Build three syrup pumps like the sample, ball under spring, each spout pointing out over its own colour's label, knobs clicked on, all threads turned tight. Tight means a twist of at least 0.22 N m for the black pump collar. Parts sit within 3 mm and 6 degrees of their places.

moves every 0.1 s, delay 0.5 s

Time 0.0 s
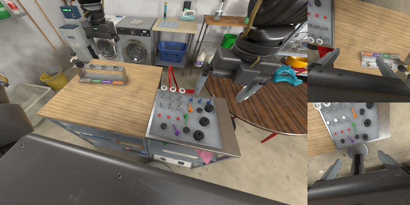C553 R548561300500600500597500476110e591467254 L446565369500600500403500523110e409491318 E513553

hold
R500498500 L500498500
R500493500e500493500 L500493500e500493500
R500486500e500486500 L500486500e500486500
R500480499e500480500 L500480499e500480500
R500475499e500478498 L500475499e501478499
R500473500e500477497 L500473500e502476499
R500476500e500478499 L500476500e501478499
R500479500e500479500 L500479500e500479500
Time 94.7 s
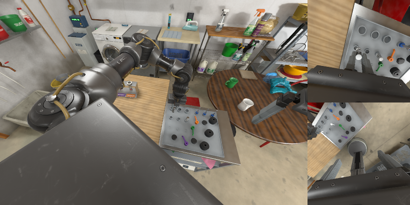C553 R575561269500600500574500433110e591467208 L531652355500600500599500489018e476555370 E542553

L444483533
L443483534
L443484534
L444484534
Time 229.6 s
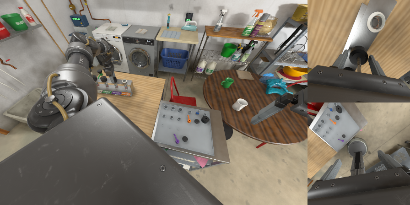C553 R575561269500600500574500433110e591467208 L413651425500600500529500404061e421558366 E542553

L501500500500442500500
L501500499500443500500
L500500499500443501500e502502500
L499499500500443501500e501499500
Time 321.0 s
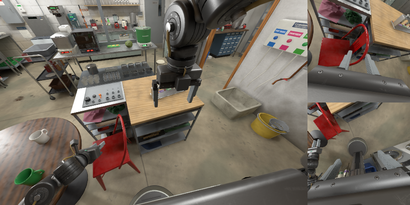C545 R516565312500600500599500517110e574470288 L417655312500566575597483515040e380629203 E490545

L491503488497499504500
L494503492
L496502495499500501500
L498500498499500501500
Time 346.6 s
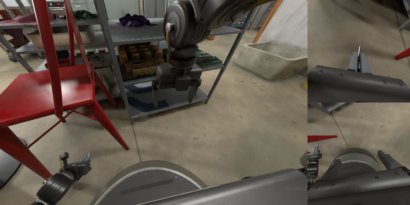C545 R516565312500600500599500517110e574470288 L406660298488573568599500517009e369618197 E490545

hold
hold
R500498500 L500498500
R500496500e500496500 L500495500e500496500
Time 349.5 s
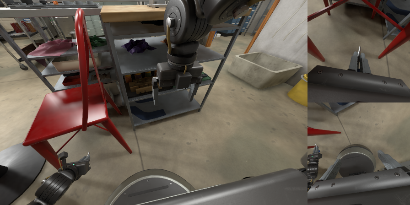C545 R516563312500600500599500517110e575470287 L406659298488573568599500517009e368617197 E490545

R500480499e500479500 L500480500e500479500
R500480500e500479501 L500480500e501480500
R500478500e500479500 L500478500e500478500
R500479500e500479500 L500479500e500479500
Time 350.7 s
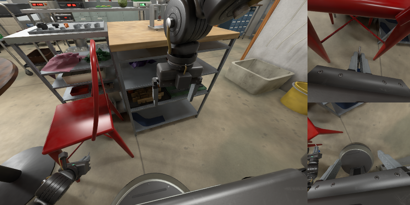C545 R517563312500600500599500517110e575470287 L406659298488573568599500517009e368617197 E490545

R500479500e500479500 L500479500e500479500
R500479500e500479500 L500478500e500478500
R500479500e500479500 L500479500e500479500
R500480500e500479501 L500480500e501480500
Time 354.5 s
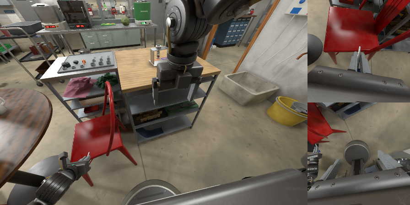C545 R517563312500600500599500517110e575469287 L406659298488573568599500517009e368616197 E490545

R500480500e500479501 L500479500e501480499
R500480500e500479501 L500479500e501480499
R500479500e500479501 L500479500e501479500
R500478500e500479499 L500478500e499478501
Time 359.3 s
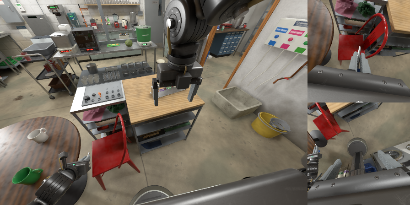C545 R516564312500600500599500517110e574469287 L406659298488573568599500517009e369616197 E490545

hold
B500500495
B500500488
B500500478
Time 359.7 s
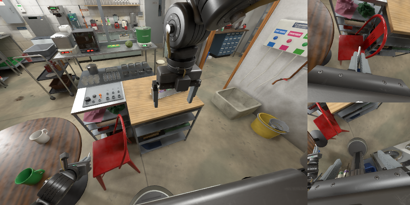C545 R516565312500600500599500517110e574470288 L406661298488573568599500517009e369618196 E490545

B500500470
B500500462
B500500455
R502499499 B500500448
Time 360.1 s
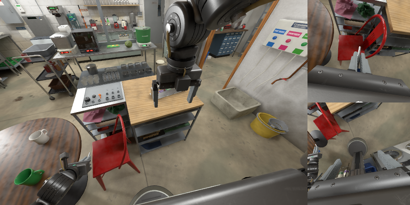C545 R516565312500600500599500517110e574470288 L406661298488573568599500517009e369618197 E490545

L501499501 B500500442
B500500436
B500500431
L501500500 B500500427
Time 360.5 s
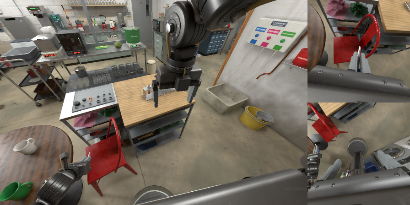C545 R516565312500600500599500517110e574470288 L406661298488573568599500517009e369618196 E490545

R501500500 B500500423
B500500420
B500500418
B500500417
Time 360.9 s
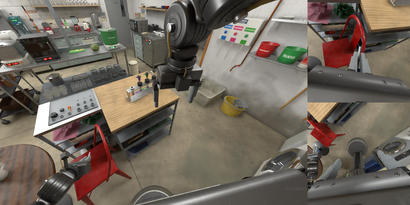C545 R517565312500600500599500517110e575470288 L406661298488573568599500517009e369618197 E490545

B500500416
B500500417
B500500418
B500500421
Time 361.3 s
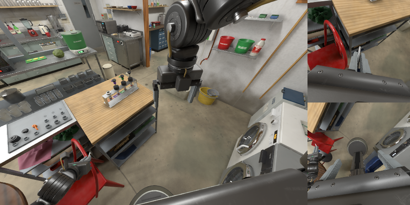C545 R517565312500600500599500517110e575470288 L406661298488573568599500517009e370618197 E490545

B500500423
B500500428
B500500432
B500500438
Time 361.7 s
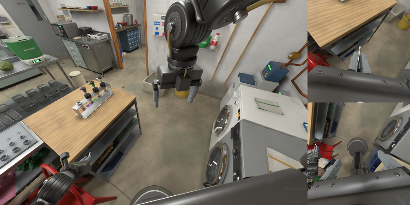C545 R517565312500600500599500517110e575470288 L406661298488573568599500517009e370618197 E490545

B500500444
B500500450
R499500500 B500500457
L499500499 B500500466
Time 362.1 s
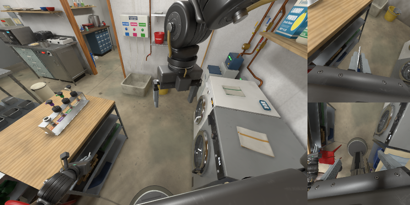C545 R517565312500600500599500517110e575470288 L406661298488573568599500517009e370618197 E490545

B500500474
B500500481
B500500489
R499500500 L500499499
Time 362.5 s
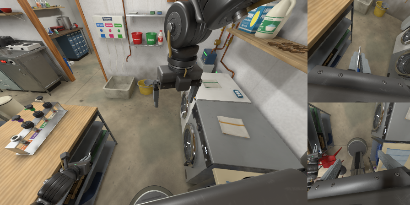C545 R517565312500600500599500517110e574470288 L406661298488573568599500517009e369618197 E490545

hold
hold
hold
L500500500
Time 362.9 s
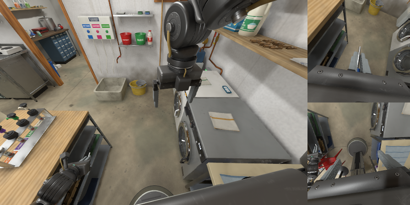C545 R517565312500600500599500517110e574470288 L406661298488573568599500517009e369618197 E490545

hold
hold
L502495509
L504490516
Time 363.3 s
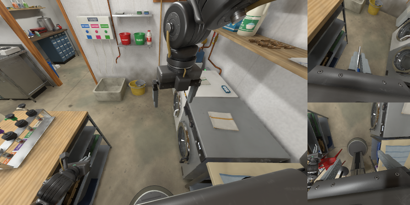C545 R516565312500600500599500517110e574470288 L406660298488573568599500517009e369618196 E490545

L504489517
L503492513499500500500
L503494511e477481533
L503494510e479479533
L504494509500501499500e480476535
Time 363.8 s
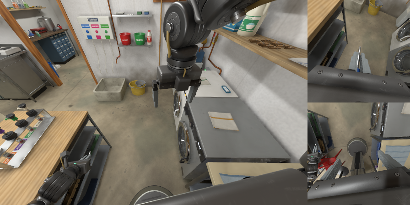C545 R516565313500600500599500517110e574470288 L407659301488573568599500517009e367617202 E490545

L504493510e479472542
L505495510e481468549
L503496509499500499500e486466554
L503496508e492466556
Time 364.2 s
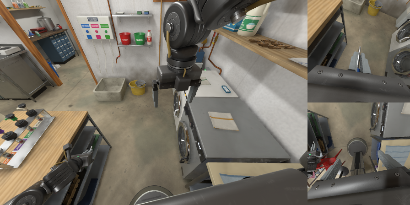C545 R516565312500600500599500517110e574470288 L408656306488573567598500517009e359611215 E490545

L501495508499500500500e497466558
L501496509e503470555
L499495510e508475549
L500495510e511480541
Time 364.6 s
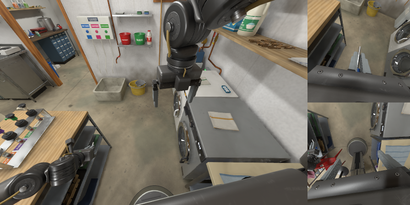C545 R516565312500600500599500517110e574470288 L410652311489573567599499517009e352599234 E490545

L501495510e512484534
L502495511499500500500e511487528
L503492516e512481531
L505485527498500500500e516466540
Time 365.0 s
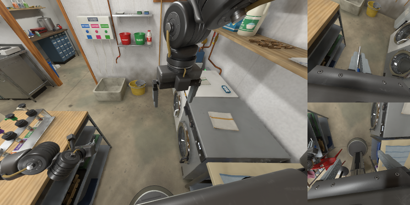C545 R516565312500600500599500517110e574470288 L410649315489573567599499517009e352587256 E490545

L508479537e519454544
L509476541e519454537
L509475541499499500500
L509474540
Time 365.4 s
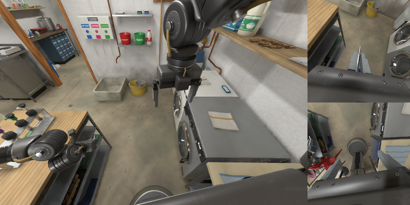C545 R516564313500600500599500517110e574470288 L411647320489574567599500517009e356580269 E490545

L508474540499500500500
L508475540
L509475540499500500500
L509476539499500500500
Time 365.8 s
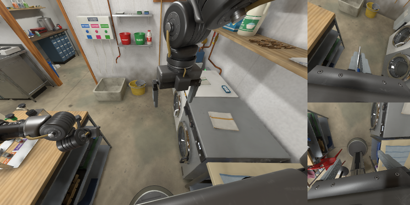C545 R516565312500600500599500517110e574470287 L414637336489575565599500517009e363563284 E490545

L508479534499500500500
L506485525
L503490515
L501495505
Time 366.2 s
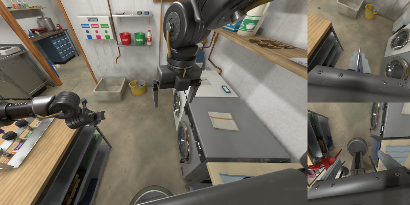C545 R516565313500600500599500517110e575470288 L418627353489576564598500517009e370556292 E490545

L500498501e501496501
hold
hold
Le500497501
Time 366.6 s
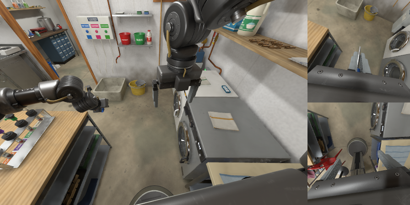C545 R516565312500600500599500517110e574470288 L420620364488577563598500517009e374552296 E490545

Le503485502
Le506475503
Le507472502
Le508472502
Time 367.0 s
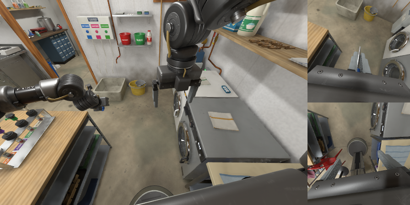C545 R516565313500600500599500517110e574470288 L420620365489576564598500517009e374552296 E490545

Le509474502
Le512474503
Le511477502
hold
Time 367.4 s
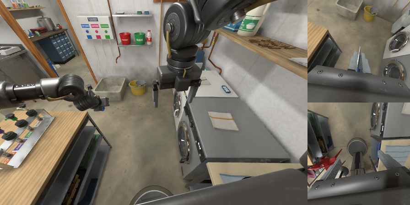C545 R516565312500600500599500517110e574470288 L420620365489576564598500517009e376543297 E490545

hold
L500500499
hold
hold
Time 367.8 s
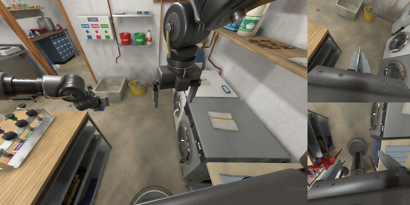C545 R516565312500600500599500517110e574470288 L420620365489576564598500517009e381533298 E490545

B501500500
B506500500
B512500500
B519500500
B525500500
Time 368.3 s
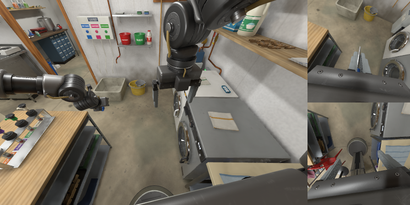C545 R516565312500600500599500517110e574470288 L420620365489576564598500517009e381532298 E490545

B531500499
B536500499
B542500500
B548500500
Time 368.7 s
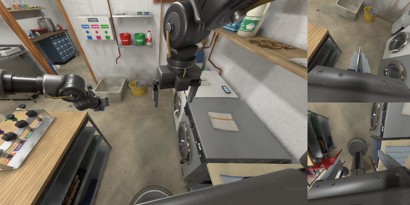C545 R516565313500600500599500517110e574470290 L420620365489576564598500517009e381532301 E490545

B553500499
B556500499
B560500500
B563500500
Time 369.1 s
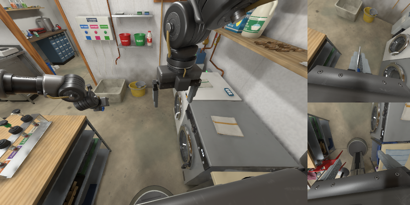C545 R516565313500600500599500517110e574470290 L420620365489576564598500517009e381532301 E490545

B567500499
B569500499
B571500499
B572500500
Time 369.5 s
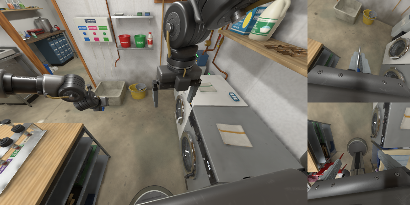C545 R516565313500600500599500517110e574470291 L420620365489576564598500517009e381532301 E490545

B573500499
B573500499
B572500499
B572500500
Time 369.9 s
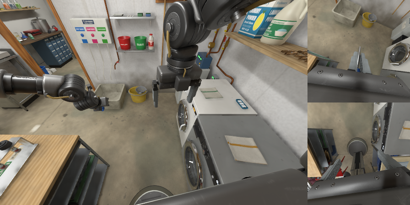C545 R516565313500600500599500517110e574470292 L420620365489576564598500517009e380532302 E490545

B569500500
B566500499
B564500499
B561500500
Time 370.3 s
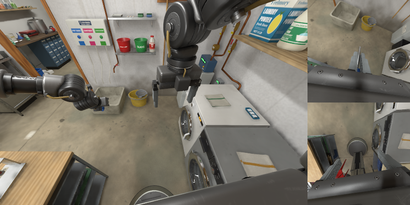C545 R516565312500600500599500517110e574470292 L420620365489576564598500517009e381532302 E490545

B557500500
B553500499
B548500499
B543500500
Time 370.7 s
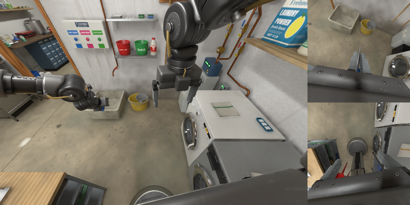C545 R516565312500600500599500517110e574470291 L420620365489576563598500517009e381532301 E490545

B538500500
B533500500
B526500500
B520500500
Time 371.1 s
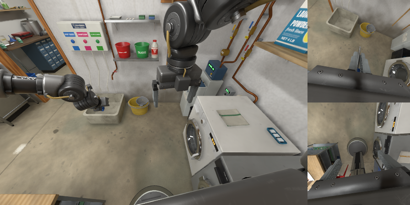C545 R516565312500600500599500517110e574470290 L420620365489576563598500517009e381532300 E490545

B514500500
B507500500
B503500501
B504500504
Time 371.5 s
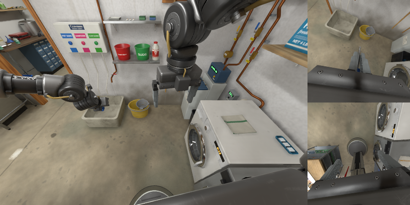C545 R516565312500600500599500517110e574470288 L420620365489576563598500517009e381532299 E490545

B510500510
B516500516
B521500521
L498503504 B527501525
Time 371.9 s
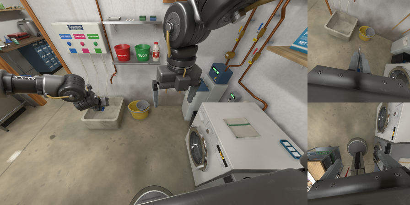C545 R516565312500600500599500517110e574470287 L420620365489577563598500517009e381532297 E490545

B532501530
B537501534
L499500499 B541501538
R499500500 B546502544
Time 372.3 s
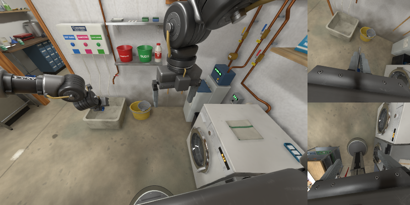C545 R516565313500600500599500517110e573470291 L420619365488576564598500517009e380532299 E490545

B550502548
L498501502 B554503550
B557503553
B560503556
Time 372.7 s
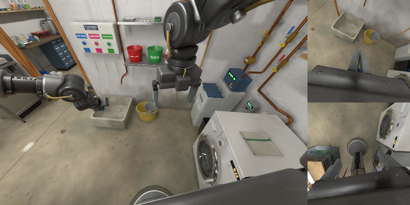C545 R516565313500600500599500517110e573470292 L420620365489576564598500517009e379532299 E490545

L499500499 B563503558
B567504563
R498500501 B569504565
B570505566
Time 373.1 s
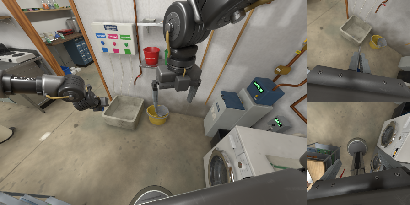C545 R516565312500600500599500517110e572470293 L420620365488576564598500517009e378532298 E490545

B572505567
B573505567
B573505566
B573505568
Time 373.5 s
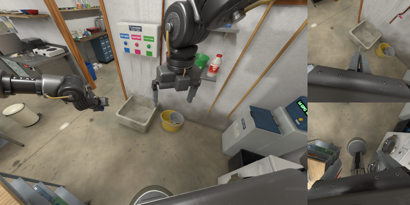C545 R516565313500600500599500517110e571470294 L419620365488576564598500517009e377532299 E490545

B573505567
B572505567
B572505566
B571505565
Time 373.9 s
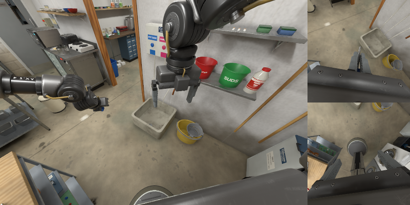C545 R516565313500600500599500517110e571470294 L420620364489576564598500517009e378532298 E490545

B568504562
B565504561
B562504558
L500498497500500500500 B560504557
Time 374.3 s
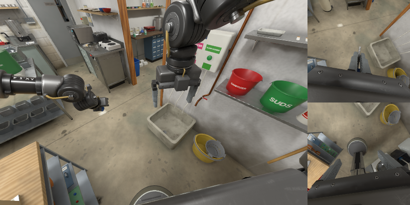C545 R516565313500600500599500517110e571470294 L420620364488576564598500517009e377532298 E490545

B557504552
B553503547
B549503543
L501499499 B545502540
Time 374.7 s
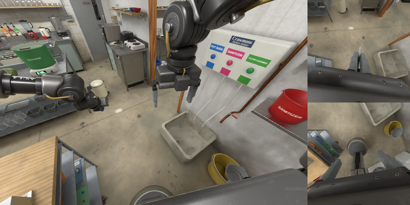C545 R516565312500600500599500517110e571470292 L420620364489577563598500517009e378532297 E490545

B540502535
R501499497 B535502530
B530501525
R501499497 B525501519
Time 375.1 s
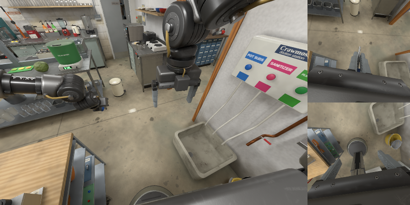C545 R516565312500600500599500517110e572470291 L420620364489577563598500517009e379532297 E490545

B520501515
L503499499 B515501511
R502499498 B509501506
B504501502
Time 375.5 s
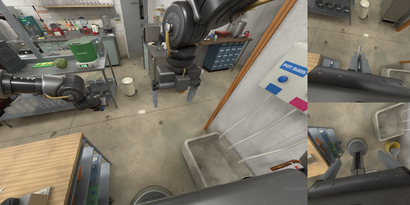C545 R516565312500600500599500517110e573470289 L420620364489577563598500517009e380532298 E490545

B504501502
L500498498 B511501502
B520501502
B529501497
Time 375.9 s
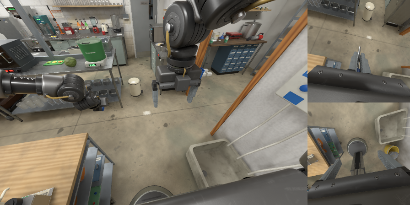C545 R516565312500600500599500517110e574470288 L420620365489577563598500517009e381532298 E490545

B537500493
B545500491
B551499492
B556499493
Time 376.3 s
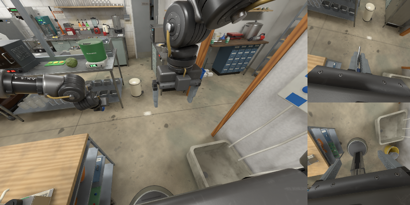C545 R516564313500600501599500517110e573470291 L420619365488576564598500517009e380532301 E490545

B562499494
B566499496
B568498496
B568498496
